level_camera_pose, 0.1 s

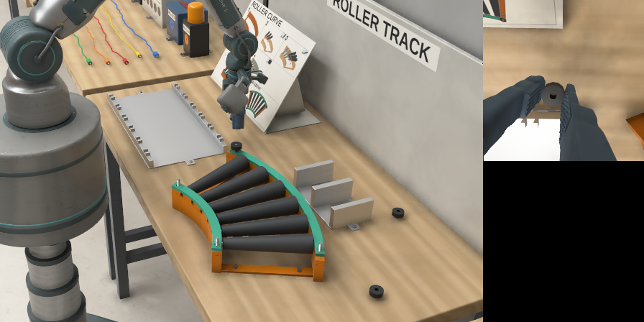R 14 934 1717, 0 100 0, 14 0 -99, 26. Base. Camera 1838, 1 52 85, 100 -3 0
R503733679500600500514500401026 B500500500

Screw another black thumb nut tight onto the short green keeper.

R503722677500600500513500401000
